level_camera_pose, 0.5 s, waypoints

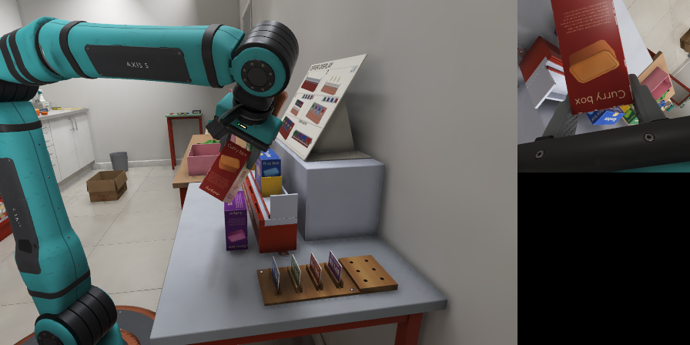R -45 139 577, -25 77 59, -86 -46 23, 53. Camera 399, 0 29 96, 100 2 0
R489535394475577559414454523053

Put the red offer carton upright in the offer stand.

R508532413487552584401497486044
